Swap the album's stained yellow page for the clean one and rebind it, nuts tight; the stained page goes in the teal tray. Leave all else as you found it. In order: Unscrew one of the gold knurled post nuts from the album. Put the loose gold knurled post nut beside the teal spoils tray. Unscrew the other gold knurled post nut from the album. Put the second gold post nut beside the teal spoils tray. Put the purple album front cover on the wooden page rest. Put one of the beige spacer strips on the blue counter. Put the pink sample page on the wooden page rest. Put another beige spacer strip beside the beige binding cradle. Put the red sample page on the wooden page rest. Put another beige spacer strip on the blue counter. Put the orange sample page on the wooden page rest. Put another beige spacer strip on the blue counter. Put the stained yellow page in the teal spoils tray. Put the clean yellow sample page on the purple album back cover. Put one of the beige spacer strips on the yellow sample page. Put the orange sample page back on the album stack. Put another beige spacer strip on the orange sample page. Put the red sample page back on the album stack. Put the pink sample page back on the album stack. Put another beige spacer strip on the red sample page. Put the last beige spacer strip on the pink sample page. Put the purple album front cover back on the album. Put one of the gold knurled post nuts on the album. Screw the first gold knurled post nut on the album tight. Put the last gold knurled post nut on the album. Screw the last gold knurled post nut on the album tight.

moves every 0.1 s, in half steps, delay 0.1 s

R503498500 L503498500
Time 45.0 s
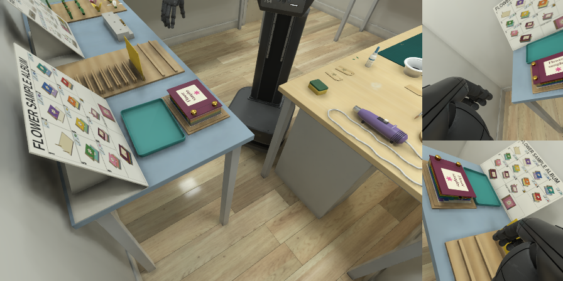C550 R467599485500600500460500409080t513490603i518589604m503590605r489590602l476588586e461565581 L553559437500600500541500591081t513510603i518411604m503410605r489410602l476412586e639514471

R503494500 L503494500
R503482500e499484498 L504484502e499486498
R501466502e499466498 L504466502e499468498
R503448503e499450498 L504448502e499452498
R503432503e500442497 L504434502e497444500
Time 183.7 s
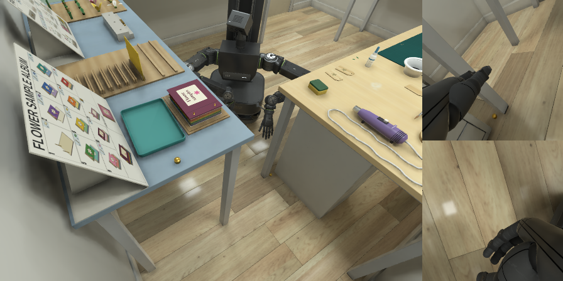C550 R545776525572557461450582527018t513524605i520555605m505555605r492534556l482533550e461702552 L586782506485599496502504600025t547413563i522380581m503371585r485379582l467397571e662721558

L492546460484442571500t499500500l500500501
L492548460484440571500t497499500
L489550459484440571500l500500501e486554496
L488550461486440573500t499499500
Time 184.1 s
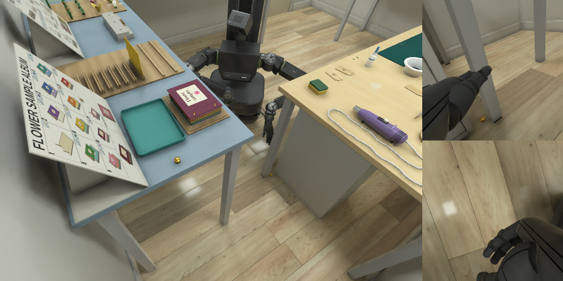C550 R545776525572557461450582527018t513524605i520555605m505555605r492534556l482533550e461702552 L584790498450583475463506593024t546412563i522380581m503371586r485379582l466397572e662730560

L485552460486440573500t501500500
L483550462484442571500e464596504
L482548463485444568500t501500500l500500499e458624528
L480546464485446565500e447660564
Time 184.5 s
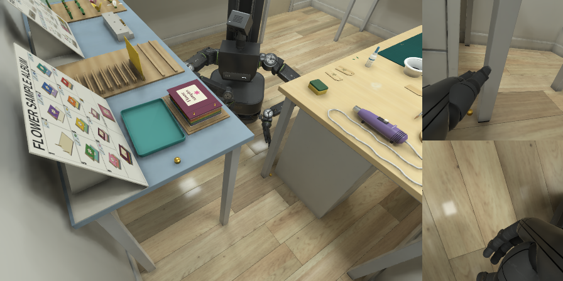C550 R545776525572557461450582527018t513524605i520555605m505555605r492534556l482533550e461702552 L581797491435561454439494579024t547413563i522380581m503371586r485379582l467397572e658739559

L486546462486446564500t501500500l500501500e427682596
L496550461488446560500t499500500l500501501e403684614
L510550460492452549500t499500500l500498497e395654608
L519550460494462536500e397616585
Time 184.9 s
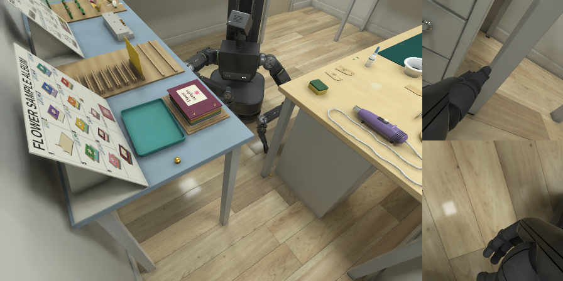C550 R545776525572557461450582527018t513524605i520555605m505555605r492534556l482533550e461702552 L577803484434533433425475562025t547413562i522380581m504371586r485379582l467400575e648765569

L522546461495474522500e415576554
L523542462e434548530
L516528473e459526514
Le477514507
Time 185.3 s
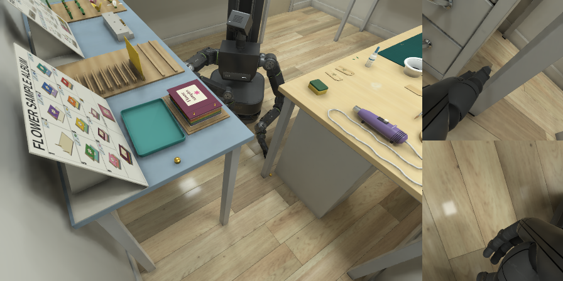C550 R545776525572557461450582527018t513524605i520555605m505555605r492534556l482533550e461702552 L581810477440524424421467552025t547413562i522380581m504371586r485379582l467398574e634780580

hold
L500500497
Ll500501501
Ll499499498
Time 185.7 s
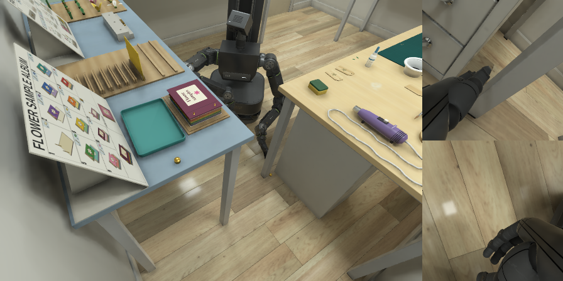C550 R545776525572557461450582527018t513524605i520555605m505555605r492534556l482533550e461702552 L582811476440523423421467551025t547413562i522380581m504371586r485379582l467399574e631781581

L505502490498500501500
L512510477495502507500e483508501
L520518465493504511500e469514503
L523524459493504511500e459518501
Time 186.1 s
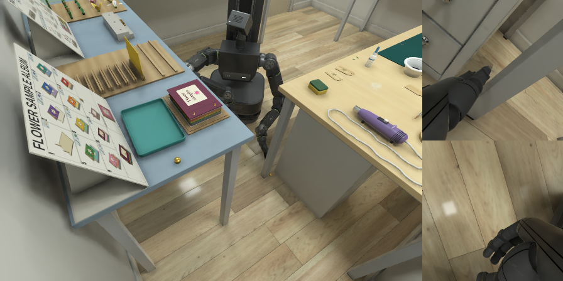C550 R545776525572557461450582527018t513524605i520555605m505555605r492534556l482533550e461702552 L583812474440521423422466552025t547413562i522380581m504371586r485379582l467399575e630782580

L523524456495504510500e455516496
L523520456494502508500l500498497e453514491
L522518458e454510484
L520514459e458506478
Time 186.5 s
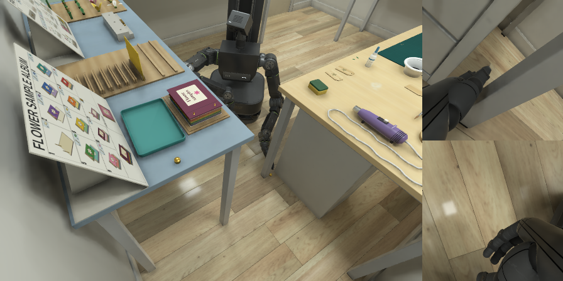C550 R545776525572557461450582527018t513524605i520555605m505555605r492534556l482533550e461702552 L586815466437515424425464555025t547413562i522380581m504371586r485379582l467399574e624784580

L517512459e461502473
L517510459e463498469
L516512460500500500500e464496467
L517510462e466494466
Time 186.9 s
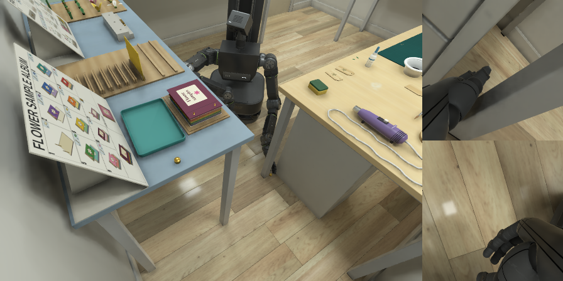C550 R545776525572557461450582527018t513524605i520555605m505555605r492534556l482533550e461702552 L589817460437514424425464556025t547413562i522380581m504371586r485379582l467399574e618785576

L516512466e470492468
L512512471e471492469
L510512475e475492474
L507514484e476494478
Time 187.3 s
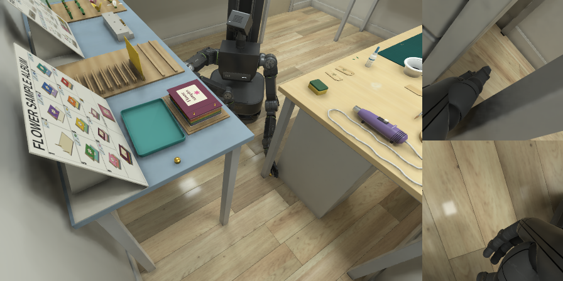C550 R545776525572557461450582527018t513524605i520555605m505555605r492534556l482533550e461702552 L592820454436514424426463556025t547413562i522380581m504371586r485379582l467398574e613784571

L505514488l500501500e479496484
L502514493l500498498e480496488
L500512497
hold
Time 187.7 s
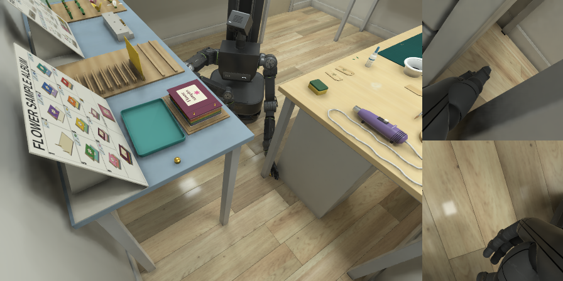C550 R545776525572557461450582527018t513524605i520555605m505555605r492534556l482533550e461702552 L593822452436514424425463556025t547413562i522380581m504371586r485379582l467398573e608783568

Ll500500499
Ll500500499
hold
hold
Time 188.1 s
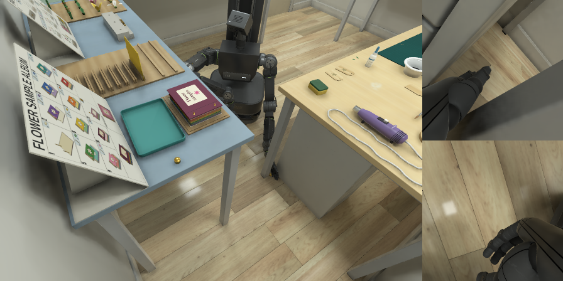C550 R545776525572557461450582527018t513524605i520555605m505555605r492534556l482533550e461702552 L593823452437514424425463555025t547413562i522380581m504371586r485379582l467397571e608783567

hold
hold
L502498499
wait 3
L502494499500498503500
L504490499498498507500
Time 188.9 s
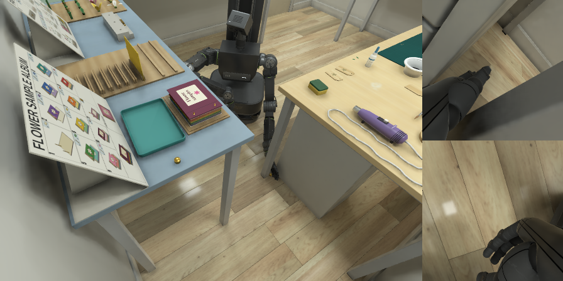C550 R545776525572557461450582527018t513524605i520555605m505555605r492534556l482533550e461702552 L593823452437514424425463555025t547413562i522380581m504371586r485379582l467397571e608783567

L504490499
L504494499498498504500
L502496499
hold
